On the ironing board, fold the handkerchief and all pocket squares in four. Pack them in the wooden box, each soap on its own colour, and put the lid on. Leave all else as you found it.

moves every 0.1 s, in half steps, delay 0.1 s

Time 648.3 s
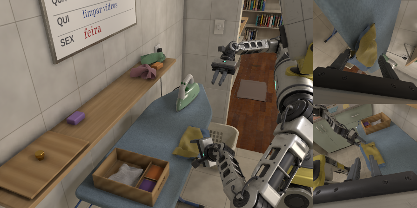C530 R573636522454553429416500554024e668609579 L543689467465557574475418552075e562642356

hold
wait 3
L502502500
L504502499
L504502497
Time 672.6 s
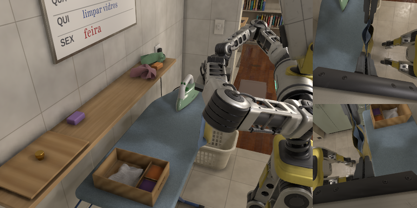C530 R564637496472575440407495538002e631587578 L555632473506589545589516456003e544582376

R510494499516502498500 L506506499499494496500
R508494499516502498500 L506504497499494496500
R508496499514502500500 L504504497501496496500
R508496499510502499500 L504502499501498496500
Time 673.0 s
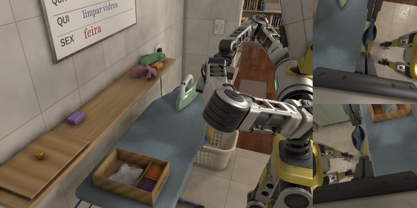C530 R566636496472582451408492538002e629581576 L557633472507589544591512460003e544582376

R504496499506502499500 L504502501
R502498500
hold
hold
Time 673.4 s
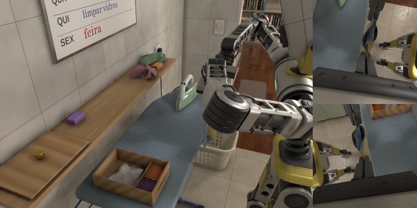C530 R567635495472585456408490539002e628578574 L557634472508589544591511461003e544583376

hold
hold
hold
hold
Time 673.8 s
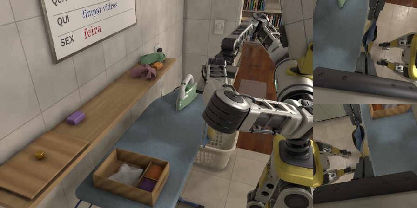C530 R567635495472585456408490539002e628578575 L557634472508589544591511461003e544583376

R500508500e501494496 L500506498
R500516498502500502500 L500514498
R500524498 L498524498500498500500
R500532500502500502500 L498530498500498502500
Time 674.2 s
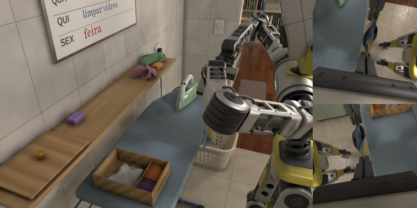C530 R567637495471585456408489539002e628577574 L557636472508589545591511461003e543583376

R500538502502500502500 L499534496
R500538502501500504500 L499534496502500502500e498508498
R500540502501500504500 L498536498502500502500
R500540502501498504500 L498536498501500504500
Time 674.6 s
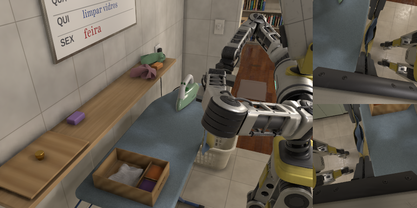C530 R567646495469585457409487539002e626579574 L557643471507589545591513462003e543586375

R500538502501498504500e489522505 L498536498501500504500
R500536502503500504500e489528507 L498536500501500504500
R498536502503502506500 L498536502501500506500
R496536503503500508500 L496534501503500508500
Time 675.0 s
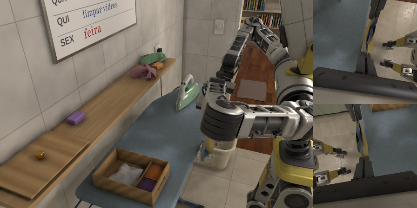C530 R567654496467585458409483538002e623583575 L556651471504589546591516462003e542589376

R491536505503500510500e489530505 L490534503505500511500
R485536506505500511500e487540506 L483536506505500511500
R479536509505500511500 L479536509505500511500
R474536511504500513500 L475534509504498513500
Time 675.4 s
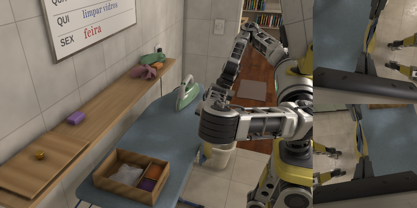C530 R564662497461583461411475537002e621590576 L554659472497587549589524462003e540592377

R472532510504500513500 L473532509504498513500
R472528512507500511500 L472530510505500511500
R472526512505500509500 L472526510503500510500e494514511
R472524510503500508500 L472524510503500510500e494512511
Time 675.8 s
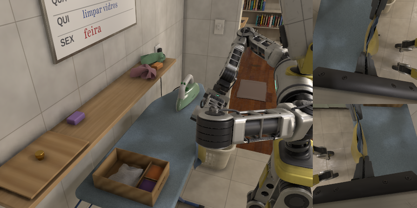C530 R558669499454581464413466536002e618596577 L548666474490585552587533464003e539597379

R472522510503502508500 L470524512503500508500e495514509
R470520512503502506500 L468522512503500506500
R470520514503500506500 L466520512503500504500
R468516514501500506500 L466518514503500504500
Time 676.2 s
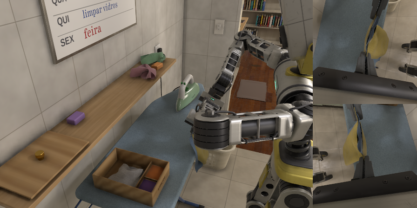C530 R552674502449579466415461536002e616600576 L541671477485583554585539464003e538600381

R468514514501500504500 L466516514501500506500
R468510514501500504500e483498490 L464514513
R468508514 L464512513
R466506514 L464508515502500502500
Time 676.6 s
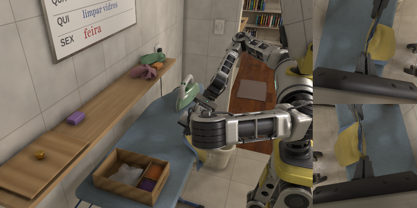C530 R545677505447578466416458535002e613602575 L534675480483582554584541465003e537602383

R466506514 L464506515
R466504514e489500494 L464506513
R466504516e492506497 L464506513
R464504513 L464506515
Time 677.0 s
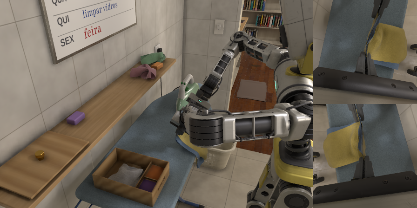C530 R537678508447578466416458535002e610601573 L526676484482582555584542465003e536603387

R464504513 L462504515
R466504516e487502492 L464504513
R468502514e491508495 L466504512
R470502512e487508492 L470504512e497498520
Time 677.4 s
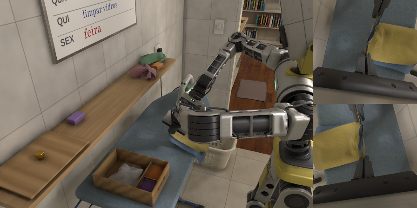C530 R530679511447578466416458535002e607601572 L518678487482582555584542465003e535603391

R477502509 L474502511
R483502508 L483502506
L492500503
hold
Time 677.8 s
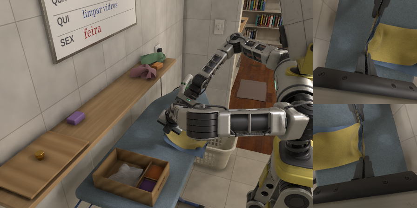C530 R525679513447578466416458535002e605602570 L513678489482582555584542465003e535603394

hold
hold
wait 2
R496502501 L498502500
R494504503 L494504501
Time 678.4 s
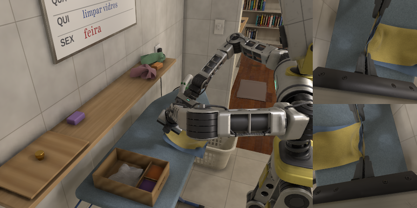C530 R525679513447578466417458535002e604602570 L513678489482581555584542465003e535603394

R492504503 L494506503
R494504503 L494504503
R496502501 L496502501
hold
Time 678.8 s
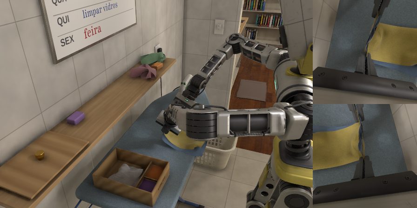C530 R524680514447578466416458535002e604602570 L512679490482582555584542465003e534604395

hold
hold
R504502497502500500500 L504500499
R511502493502500502500 L511502495502500502500
R519502490501500506500 L517504490501500504500
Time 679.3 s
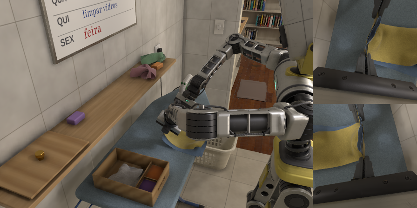C530 R524681514447578467416457535002e603602570 L512679489482581555584542465003e534604395

R524502487503500506500 L522504489503502506500
R528502486503500504500 L526502487503500506500
R530500486501500504500 L528500486503500506500
R530500486 L530500484501500506500
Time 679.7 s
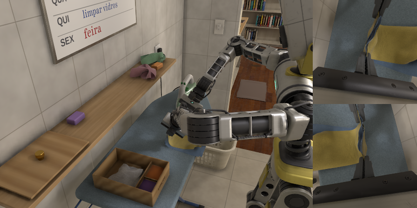C530 R529681511444576468418454534002e607606572 L517680487479580557582546466003e535605391

R530500484500500502500 L532502484501500504500
R532500484 L530500486501500504500
R532500484e511506506 L530500486501500504500
R532502484 L532502486
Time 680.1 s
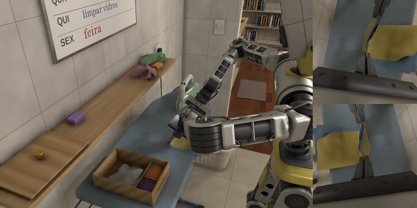C530 R536681507442575469419452534002e611610574 L524680483475578558580550466003e536608386

R532504484 L530502486502500502500
R532504486 L532504486
R532504486 L532504486
R532506486 L530508486500500502500
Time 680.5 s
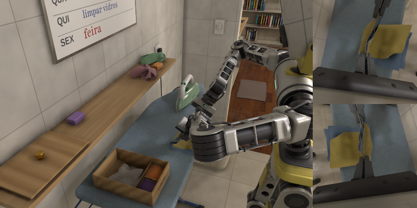C530 R543682504442575469419452534002e613612575 L531680480474577559579552467003e537611382

R532510486 L530510486e504510488
R530510486 L530510486
R530512486 L528510486
R528512488e504510501 L526512487500500498500
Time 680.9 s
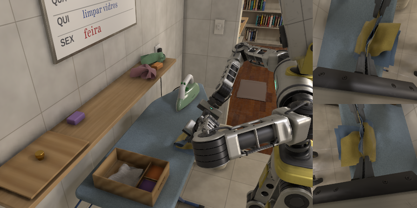C530 R550683501442575469419452534002e616616576 L538682477473577559578553467003e538613379

R526514489 L523514491498500498500
R519512490 L517514492498500498500
R513508496 L513508496
R506504499 L506504497
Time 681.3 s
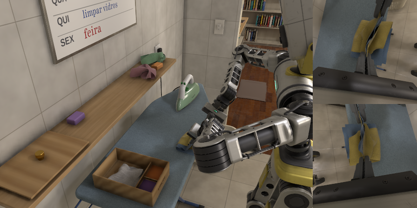C530 R555686498442575469419452534002e617619576 L542685475475577558579551467003e539616378

hold
hold
hold
R502502498 L502502498
R506504497 L506506497
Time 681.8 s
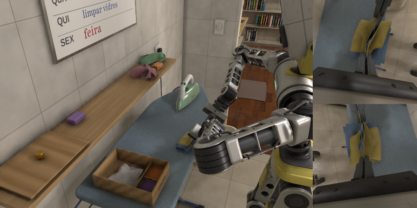C530 R555686498442575469419452534002e617619576 L543685474475577558579551467003e539617377

R509508495 L511508493500500502500
R511510493 L513510492
R513510494 L515512492502500502500
R513510494 L515512492
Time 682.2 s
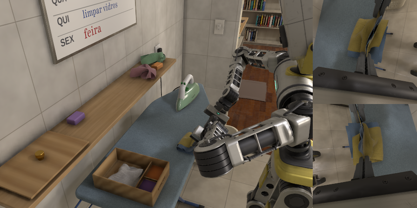C530 R558688497442575469419452534002e617621576 L545687473474577558579552467003e540619376

R509508495 L511510493
R506506497500500498500 L507508495500500502500
hold
hold
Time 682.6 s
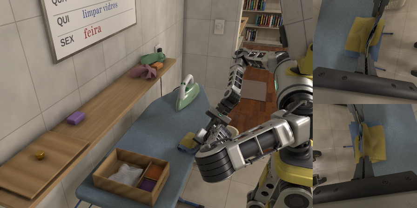C530 R559690496443576469419453534002e617623576 L547689472473576559578553467003e541622375

hold
R500500500 L500500500
R498500500 L498500502
R496502501 L496502503502500502500
R494502503 L494502503501500504500
R494500503498500500500 L494502503501500504500
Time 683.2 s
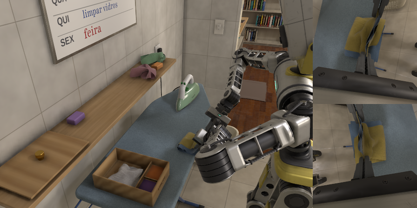C530 R559690496443576469419453534002e617623575 L547689472472576559577554467003e541622375

R494500501 L494502503
hold
hold
hold
R502500500500500500518
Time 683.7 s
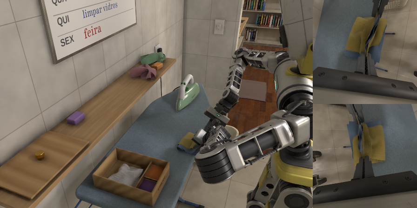C530 R558690497443576468419453534002e617623575 L546690473471575560577555468003e541623375

hold
R500500500
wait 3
R504496503
R511488506
